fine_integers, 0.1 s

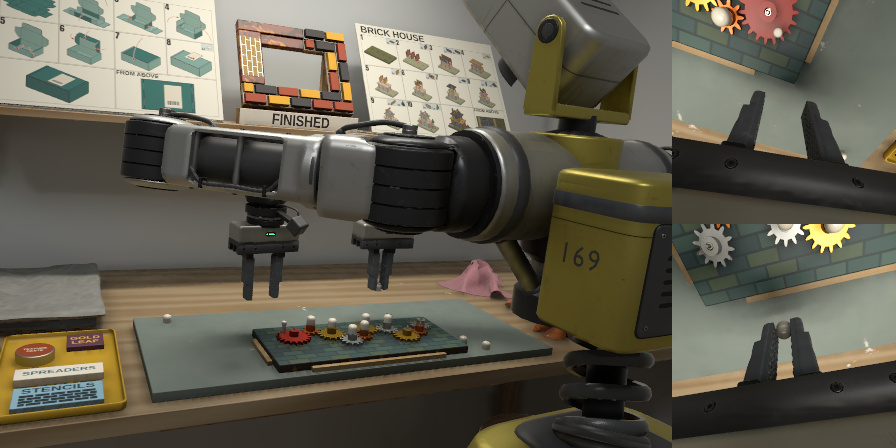R 472 -23 96, 1 0 -100, 3 100 0, 14. L 462 218 96, 0 0 -100, -9 100 0, 38. Base. Camera -444 549 404, 87 -45 -18, -44 -89 9
47184,-2345,9583,530,31354,-5,1412,46243,21778,9623,1416,-31343,35,3806,0,0,0

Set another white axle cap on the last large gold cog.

42042,-2044,9474,560,31430,-10,12,49194,26048,9575,2452,-31279,37,3806,-20,-1,0
